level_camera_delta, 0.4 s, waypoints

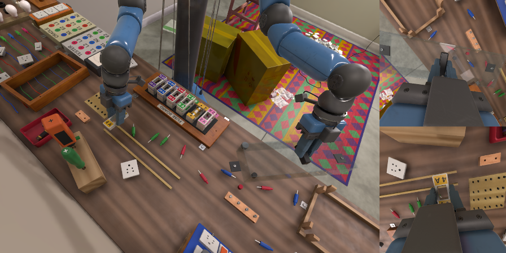R -197 582 380, -16 97 -21, -78 1 62, 33. L 391 475 233, 4 94 -33, -99 0 -12, 18. Base. Camera 1529, 9 85 53, 99 -11 0

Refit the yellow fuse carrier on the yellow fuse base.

R638478542501500500490 L500499501500500500482 B500500500
